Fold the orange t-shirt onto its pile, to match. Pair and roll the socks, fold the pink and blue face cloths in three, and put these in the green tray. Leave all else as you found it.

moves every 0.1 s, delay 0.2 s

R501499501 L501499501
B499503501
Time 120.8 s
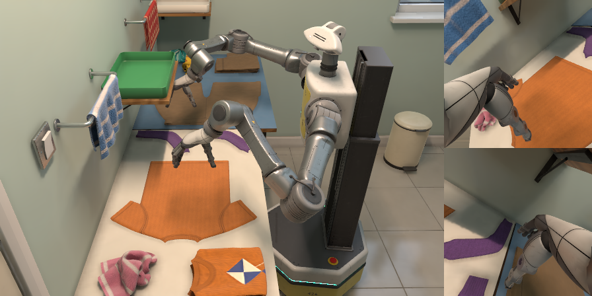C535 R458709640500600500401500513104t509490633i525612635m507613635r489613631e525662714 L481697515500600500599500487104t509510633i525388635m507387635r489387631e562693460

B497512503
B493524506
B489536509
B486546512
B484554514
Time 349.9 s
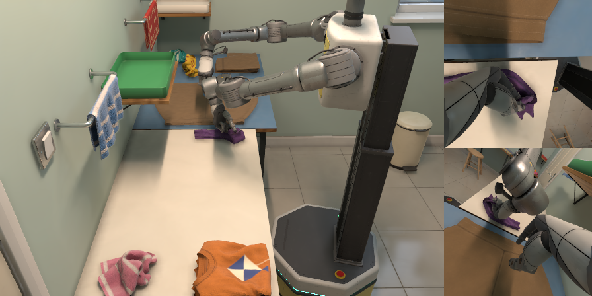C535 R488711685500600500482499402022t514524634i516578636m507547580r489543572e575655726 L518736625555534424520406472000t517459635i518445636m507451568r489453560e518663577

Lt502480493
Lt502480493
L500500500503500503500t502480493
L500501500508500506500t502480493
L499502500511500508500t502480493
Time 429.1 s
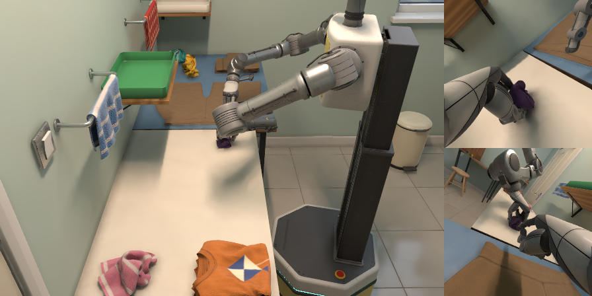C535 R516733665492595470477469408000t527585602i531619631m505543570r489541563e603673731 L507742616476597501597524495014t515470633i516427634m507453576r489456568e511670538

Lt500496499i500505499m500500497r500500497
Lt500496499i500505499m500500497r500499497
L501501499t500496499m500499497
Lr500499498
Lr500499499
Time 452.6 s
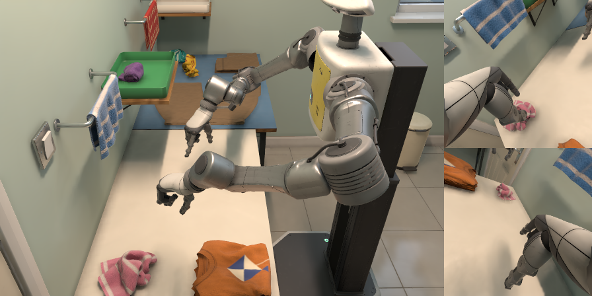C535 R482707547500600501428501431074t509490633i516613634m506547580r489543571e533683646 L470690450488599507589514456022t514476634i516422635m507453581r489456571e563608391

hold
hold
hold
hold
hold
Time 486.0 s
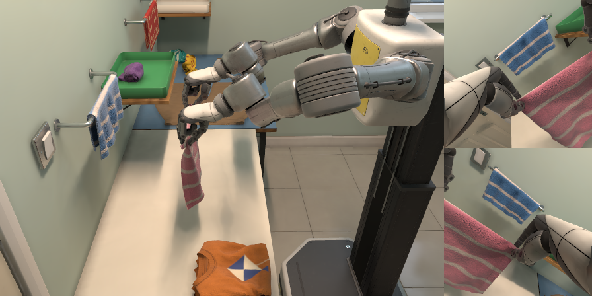C535 R479654535470595500405470499000t518544633i518563635m507549568r489546560e536643617 L479654483470596499596530501000t517457633i517437635m507452568r488453560e551577407

R500500497t501513495 Lt501487495
Rt501513495 Lt501487495
Rt501513495 Lt501487495
Rt501513495 Lt501487495
Rt501513495 Lt501487495
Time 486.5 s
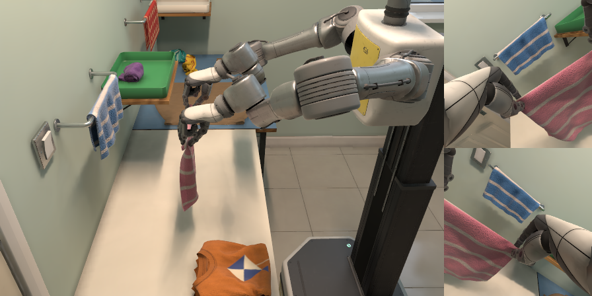C535 R479654535471596500404471499000t518544633i518563635m507549568r489546560e536643618 L479655482471596500596529501000t517457633i517437635m507452568r488453560e552577408

Rt501513495 Lt501487495
Rt501513495 Lt501487495
Rt501513495 Lt501487495
Rt501513495 Lt501487495
Rt501513495 Lt501487495
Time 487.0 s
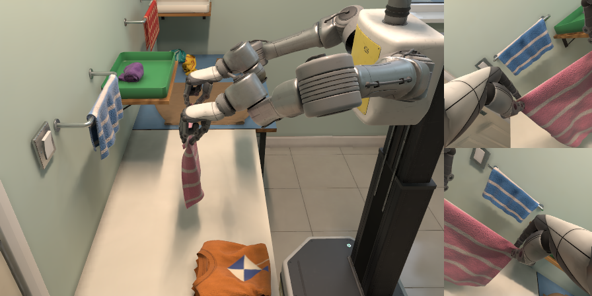C535 R479654536470596500404470499000t518544633i518563635m507549568r489546560e537643618 L480654483471596500596529501000t517457633i517437635m507452568r488453560e552577409

Rt501513495 Lt501487495
R507504502500500498500t501513495 L507503502500500498500t501487495
R517512503500500494500t501513495 L517512504500500494500t501487495
R525517504500500491500t501513495 L524518505500500491500t501487495
R527519505500500489500t501513495 L527519506500500489500t501487495
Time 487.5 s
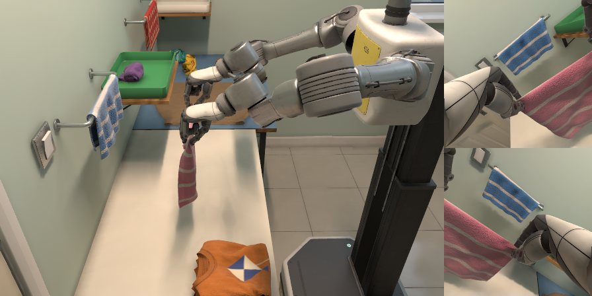C535 R480655536471596500404471499000t518544633i518563635m507549568r489546560e537644618 L481655483472596500596528501000t517457633i517437635m507452568r488453560e552577408

R527520505500500489500t501513495 L528519506500500489500t501487495e496498504
R527520505500500489500t501513495 L528520506500500489500t501487495
R527520505500500489500t501513495e507511503 L526520506500500489500t501486495
R527520504500500489500t501513495e506507504 L526520505500501489500t501486495
R527520504500500489500t501513495e503498509 L527520505500501489500t501486495
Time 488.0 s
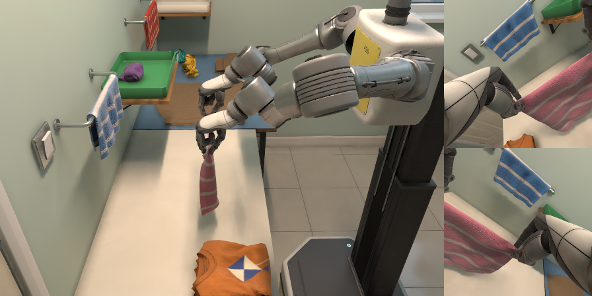C535 R494665538489599500401489499000t517543633i518562635m507549568r489546560e541651619 L494665485489599500599511501000t517458633i517438635m507452568r488453560e551577410

R527520504500500489500t501513495e499488513 L527519505500500490500t501486495
R521516504501500491500t501513495e497486512 L521515504500500492500t501486495
R511507503t501514495e498492506 L511507503t501486495
Rt501514495 L504501501500500498500t501486495
R501499500t501514495 Lt501486495
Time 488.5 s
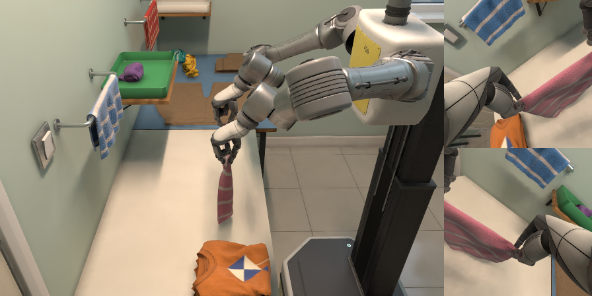C535 R508676539507600500400507499000t517543633i518562635m507549568r489546560e542649624 L508676487507600500600493500000t517458633i517438634m507452568r488453560e548580411

Rt501514495 Lt501486495
Rt501514495 L501499501t501486495
Rt501514495 Lt501486495
Rt501514495 Lt501486495
Rt501514495 L502500501t501486495
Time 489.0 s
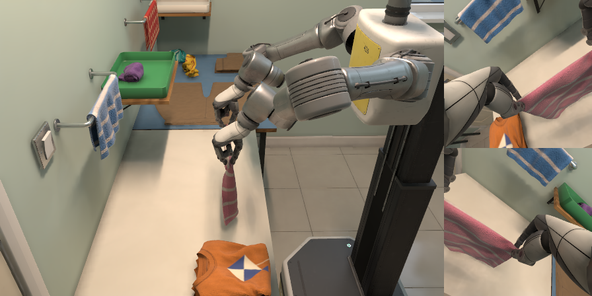C535 R508676539509600500400509499000t517543633i518562635m507549568r489546560e542649624 L509676488509600500600491501000t517458633i517438634m507452568r488453560e548580412

Rt501514495 Lt501486495
Rt501514495 L501499501t501486495
Rt501514495 Lt501486495
Rt501514495 Lt501486495
Rt501514495 Lt501486495
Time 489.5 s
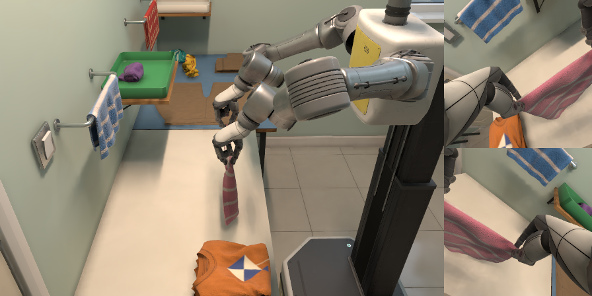C535 R508676539509600500400509499000t517543633i518562635m507549568r489546560e542649624 L509677488509600500600491501000t517458633i517438634m507452568r488453560e548580412

R498504501500500499500t501514495 L498504500t501486495
R492512501500500498500t501514495 L492512500500500499500t501486495
R487518501499500498500t501514495 L488517500500500498500t501486495
R486519500499500498500t501514495 L486518500500500498500t501486495
R487519500500501498500t501514495 L486519500500500498500t501485495
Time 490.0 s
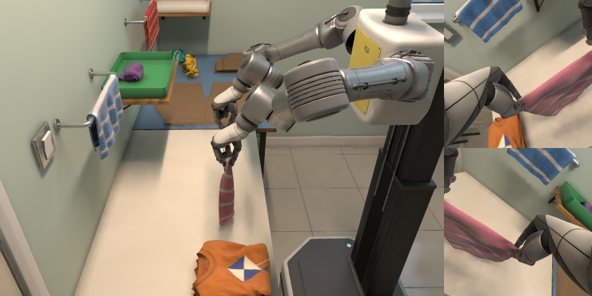C535 R507679540510599501401510499000t517543633i518562635m507549568r489546560e542649624 L507679488510600500600490501000t517459633i517438634m507452568r488453560e547581412

R488518500500501498500t501514495 L486518500500500498500t501485495e490509511
R487518501t501514495 L487518500t501485495
R486517501t501514495 L486516500t501486495
R485517501499500501500t501514495 L485517501500501501500t501486494
R485517501499500502500t501514495 L484516500500500502500t501486494
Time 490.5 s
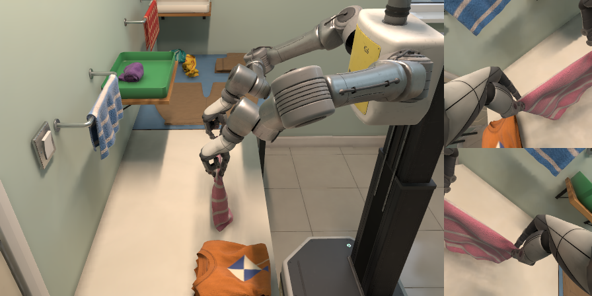C535 R499689539514599500401514500000t517543633i518562635m507549568r489546560e544652623 L499689488514599500599486501000t517458634i517438634m507452568r488453560e542587416

R485517500500500502500t501514495e500502497 L485517500t501486495
R485516500500500502500t501514495e499501496 L485516500500500502500t501485495
R484516500500500502500t501514495 L484516500t501485495
R485517501t501514495 L485516500500500502500t501485495
R485516501499500502500t501514495 L485517500t501486495
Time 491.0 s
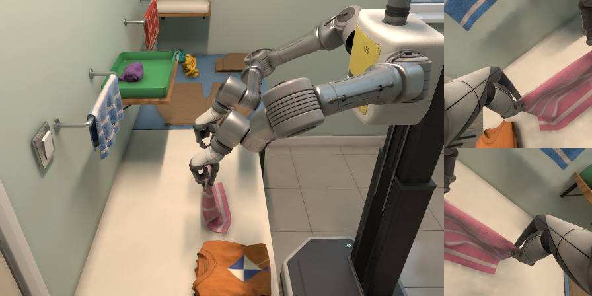C535 R491699539512599500401512500000t517543633i518562635m507549568r489546560e544654622 L491699488512599500599488500000t517458634i517438634m507452568r488453560e539595420

R485516501499500502500t501514495 L485516501500500502500t501486495
R485517500500500502500t501514495 L484516501t501486495e493515511
R485517500500500502500t501514495e499502494 L484516500500500502500t501486495e494514511
R484516501500500502500t501514495e499503492 L484516500500500502500t501486495e495516510
R483514501500500503500t501514495e499504491 L484515500500500503500t501486495e496517509
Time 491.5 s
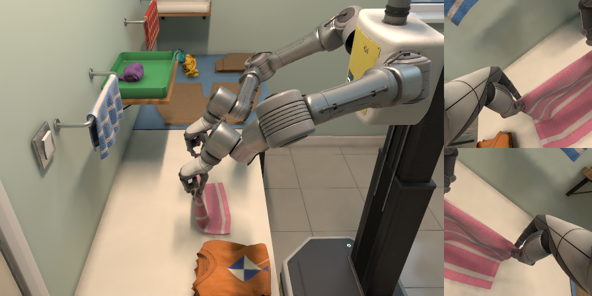C535 R482708539510599500401510500000t517543633i518562635m507549568r489546560e544656619 L482708488510600500600490500000t517458634i517438634m507452568r488453560e536602424

R483514500t501514495e499504489 L483514500500500503500t501486495
R483514500499500503500t501514495i502484494e499503489 L483514500500500503500t501486495
R483514500499500503500t501514495 L483513500500500503500t501486495
R483514500500500503500t501514495 L483514500500500503500t501486495
R483514500500500503500t501514495 L483514500500500503500t501486495
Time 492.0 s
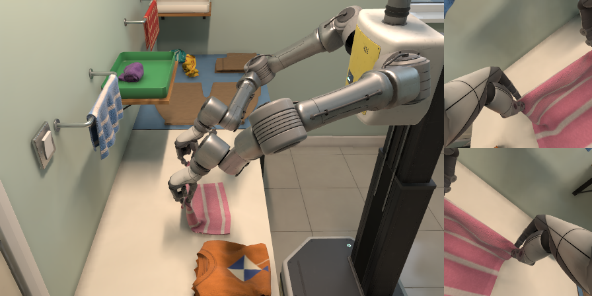C535 R472717539507600500400507500000t517543633i518562635m507549568r489546560e544658614 L472716488506600500600494500000t517458634i517438634m507452568r488453560e534610428

R483514501500500503500t501514495 L483514500500500503500t501486495
R483514500500500503500t501514495 L483514500500500503500t501486495
R483513501500501504500t501514495 L483514500500500503500t501486495
R484511500t501514495 L484512500500500503500t501486495
R485509500t501514495 L485509501t501486495e496512516
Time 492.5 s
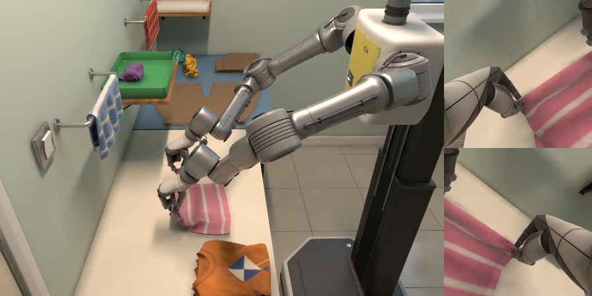C535 R462725539503600500400503499000t517543633i518562635m507549568r489546560e543660608 L462725488502600500600498500000t517458634i517438635m507452568r488453560e533619433

R485507500499500501500t501514495 L485507500t501486495
R486507501t501514495 L485505501t501486495
R486507501t501514495 L486506500t501486495
R486506501t501514495 L486506500t501486495
R490504500t501514495 L490504500t501486495
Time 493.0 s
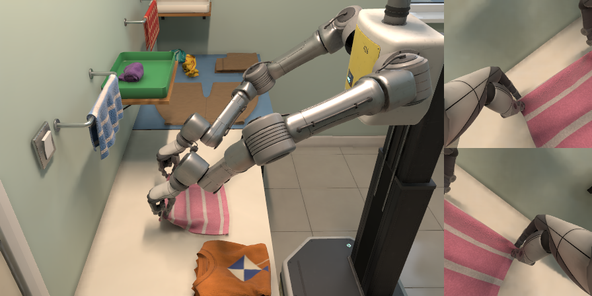C535 R453731539501600500400501500000t517544633i518562635m507549568r489546560e542660600 L453730488500600500600500500000t517458634i517438635m507452568r488453560e532625440

Rt501514495 L496501500t501486495
R501499500t501514495 Lt501486495
Rt501514495 Lt501486495
Rt501514495 Lt501486495
R501499501t501514495 Lt501486495
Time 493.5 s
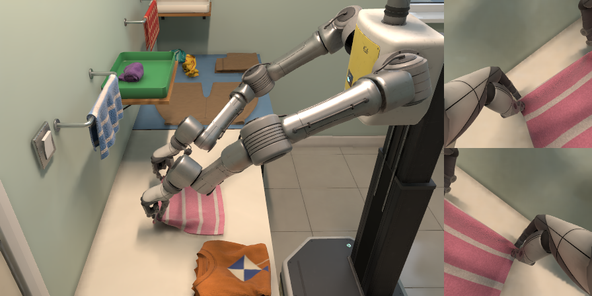C535 R449733539500600500400500500000t517544633i518562635m507549568r489546560e541659595 L448732488500600500600500500000t517458634i517437635m507452568r488453560e531628444

Rt501514495 Lt501486495
Rt501514495 L502500500t501486495
Rt501514495 Lt501486495
Rt501514495 Lt501486495
Rt501514495 Lt501486495
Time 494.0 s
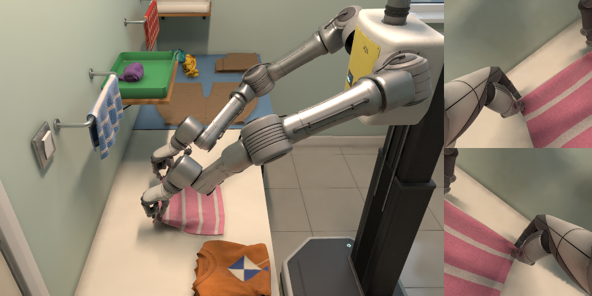C535 R448733539500600499400500500000t517544633i518562635m507549568r489546560e541659595 L448733488500600500600500500000t517458634i517437635m507452568r488453560e531628444

Rt501514495 Lt501486495
R502498501500500501500t501514495 L503498500500500501500t501486495
R506496501500499505500t501514495e502502507 L509495500500499505500t501486495
R510494501500498510500t501514495e506507515 L515491500500498509500t501486495
R512493501500498512500t501514495e510511517 L517489500500498512500t501486495
R512493501500498512500t501514495e511513514 L518489500500498513500t501486495
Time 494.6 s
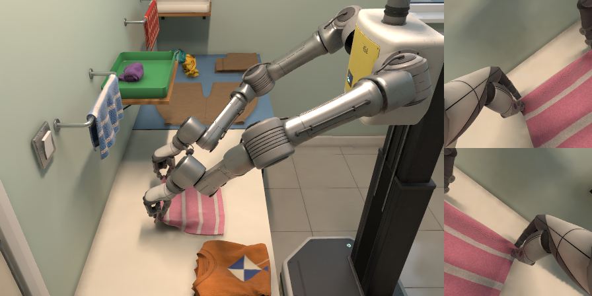C535 R449732539495600500400495499000t517544633i518562635m507549568r489546560e542660597 L450732487495600500600505501000t517458634i517437635m507452568r488453560e532629441

R511494501500498512500t501514495e512513513 L517490500500498512500t501486495
R511495501499498512500t501514495e512512511 L517491501500498512500t501486495
R511496501499498512500t501513495e513512511 L517493501500498512500t501486495
R513497502499498512500t501513495 L519495501499498512500t501487495
R514497501499498512500t501513495 L519496501499498512500t501487495
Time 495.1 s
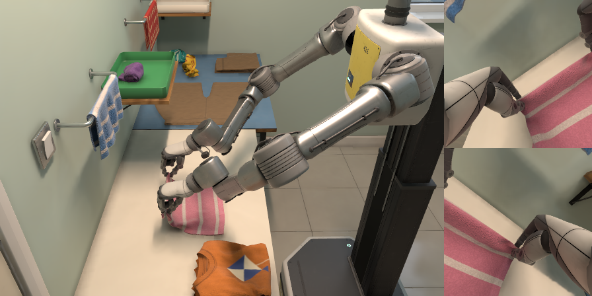C535 R454729539474597499404474496000t518544633i518563635m507549568r489546560e548666607 L458726487474596499596526504000t517457633i517437635m507452568r488453560e538634430

R513497501499498513500t501513495 L519496501499498513500t501487495e508514497
R513498501499497513500t501513495 L518496501499497513500t501487495
R513499502499497512500t501513495 L518498502499497512500t501487495
R512503502498498511500t501513495 L515504502499498511500t501487495i503516494
R510506502498498510500t501513495 L512509501499498510500t501487495
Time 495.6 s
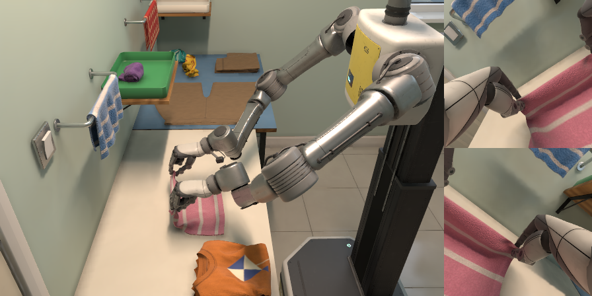C535 R460727539453588496412453492000t518545633i518563635m507549568r489546560e556673612 L466724488453588496588547508000t517457633i517437635m507452568r488453560e543641426

R510509501499498510500t501513495 L510512500499497510500t501487495
R509510501499498509500t501513495 L509513501499498509500t501487495
R506512500499498505500t501513495 L506516500499499506500t501487495i502516494e503516512
R503514501t501513495 L503518500t501488495
R501515501t501513495e498501493 L500517500t501488495
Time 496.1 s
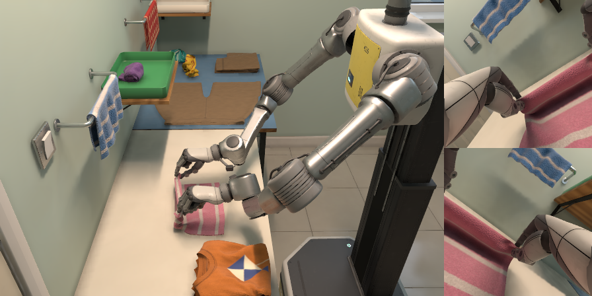C535 R464731539439579493421439490000t518545633i518563635m507549568r489546560e563679614 L471730488440579493579561510000t518456633i518437635m507452568r488453560e548651429

R501513501t501513495e497500492 L501517501t501487495
R501507500t501513495 L501510500t501487495
Rt501513495 Lt501487495
Rt501513495 Lt501487495
Rt501513495 Lt501487495
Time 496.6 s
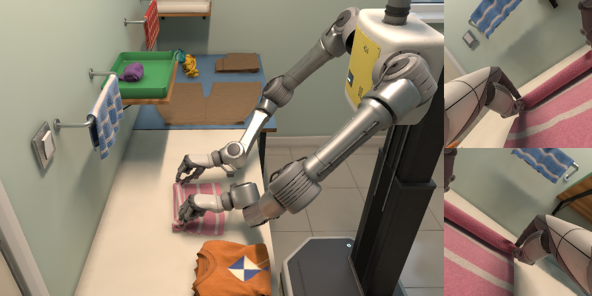C535 R464738539439579492422439490000t518545633i518563635m507549568r489546560e563680611 L471737488439579492578562510000t517457633i517437635m507452568r488453560e549657433

Rt501513495 Lt501487495
Rt501513495 Lt501487495
R500498501t501513495 Lt501487495
Rt501513495 Lt501487495
Rt501513495 Lt501487495
Rt501513495 Lt501487495
Rt501513495 Lt501487495
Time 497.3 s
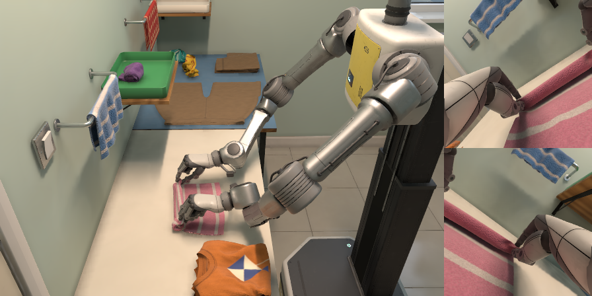C535 R464737540439579492422439490000t518545633i518563635m507549568r489546560e563680611 L471737488439579492578562510000t517457633i517437635m507452568r488453560e549657433

Rt501513495 Lt501487495
Rt501510496i502485494 L500498500t501487495
R500498500t500509497i501487495 L499497500t501487495
R499497500t500507498i501488496m500499501r500500501 L499497500t500489496i502514495m500500501r501501501
R499497500t500502499i501493498m500500502r500498505 L499498500t500496499i501507498m500501505r501502505
R499497501t499493501i500501500m500497508r500500507 L499498500t499506501i500498500m500501510r501503509
R499497501i500501500m500499507r500498509 L499497500t499506501m500501507r500501507
R499497500t499492501i500503500r500498507 L499497500t498509501i499496500r500501506
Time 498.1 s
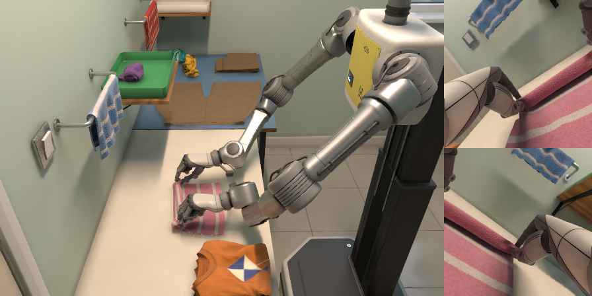C535 R464737539439579492422439490000t517543633i517563635m507548569r489545563e563679611 L470737488439579492578562510000t517458633i517437635m507452571r489455563e549656433

R499497500t499493500i499504500m500500502r500498504 L499497500t499507501i499496501m500500502
R499497500t499496500m500500502 Li499496500m500500502
Rt499495500i499505500m500500502 L500498500t499505500i499494500m500500502
R504498500i499505500m500500502 L504498501i500496500m500500502
R512498501i500504500m500500502 L511498501m500500502
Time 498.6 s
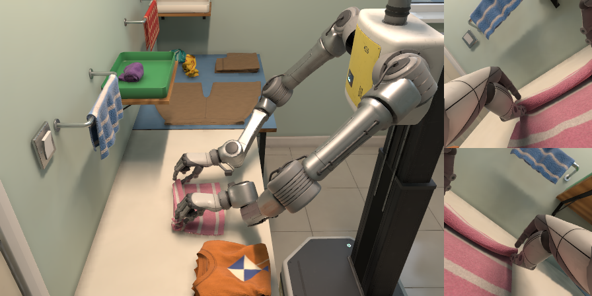C535 R462736539439579492422439490008t516533634i517567635m507547577r489543571e562679611 L469736488439579492578562510009t515468635i516432635m507453578r489456571e548656433

R518498502m500500502 L518498502
R519498502i500499500m500500502 L520498503t500499500i500501500
R518498502500500500500t500498500i500502500 L519497503500500499500t500501500i500499500e502500496
R518498502500500498500t500499500i499500500 L517498502500500497500t500499500i500501500e500497495
R518497502500500497500t500498500i500503500 L517497501501500496500t500502500i500498500e501497494
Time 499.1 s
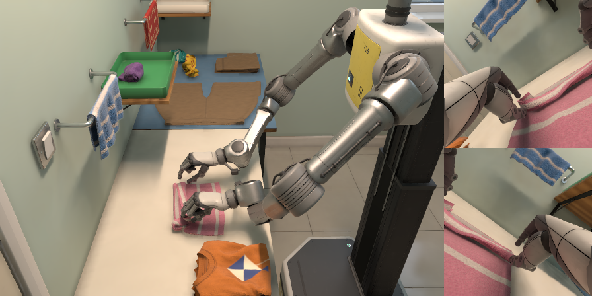C535 R469735540439579492422439490013t515530634i517571635m507547580r489543571e565681614 L476735488439579492578562510014t515471634i517428636m507453580r489456571e550657431

R518497502500500496500t500500499i500501500 L518497502501500496500t500499500i499500500e502497494
R518497502501500496500t500498500i500502500 L518497502501500496500t500503500i500497500e502498495
R518497501501500496500t500499500 L518497501500500496500t500499500i500501500e502498495
R516496501501501494500t500497500i500502500 L515496499500501493500t499503500i500497500e500493491
R514494500501501489500t500499500i500501500e496495506 L512495496501502489500t500499500i500501500e498484486
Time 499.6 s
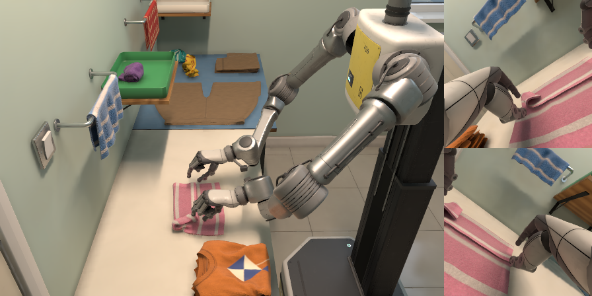C535 R478734541444583493418444489016t515528634i516574635m507547580r489543571e570682619 L485734489444583493582556511016t515472634i516427636m507453580r489456571e551655427

R512493500502501485500t500498500i500502500 L509493493501503485500t500503500i500497500
R512493499502501484500t500499500i500501500 L509492492501503484500t500499500i500501500
R512493499502501484500t500498500i500502500 L509493493501503484500t500503500i500497500
R512492500502501485500t500499500i500501500 L509493493501503484500t500499500i499500500e496474487
R512493500502501485500t500498500i500502500 L509493493501503484500t500503500i500497500e495473489
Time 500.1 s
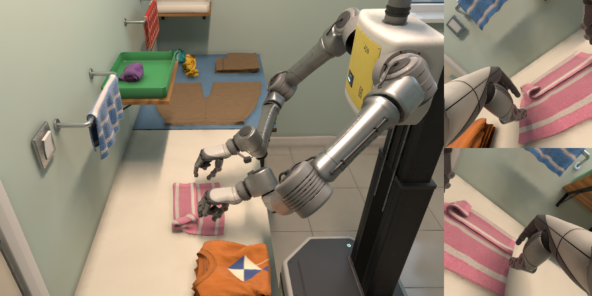C535 R486733541464593495407464490020t514525634i517576635m507547580r489543571e569680623 L492732486465593496593536508017t515473634i517426636m507453580r489456571e551647420

R512493500502501484500t500499500i500501500 L509493493501503485500t500499500i500501500e495473490
R512494499502501484500t500498500i500502500 L509494493502503484500t500503500i500497500e495472491
R512493499502501484500 L509494493502503484500t500503500i500497500
R509495500502501488500 L507494494501503488500
hold
